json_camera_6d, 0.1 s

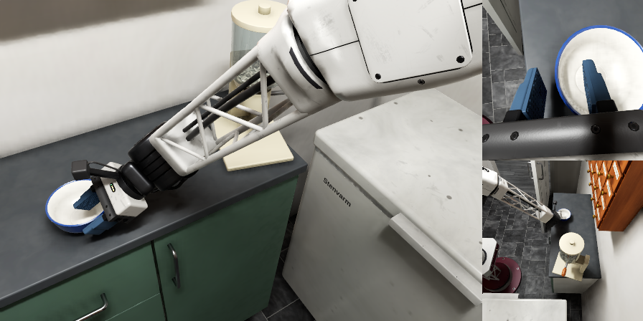R -281 104 712, -77 59 22, -49 -78 39, 45. Camera 649, 6 -72 -70
{"arm": {"position": [-0.281, 0.104, 0.712], "rotation": [-0.404, -0.198, -0.893, -0.488, -0.780, 0.393], "gripper": 0.045}}

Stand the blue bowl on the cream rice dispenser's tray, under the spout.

{"arm": {"position": [-0.298, 0.118, 0.717], "rotation": [-0.403, -0.198, -0.893, -0.487, -0.780, 0.393], "gripper": 0.030}}
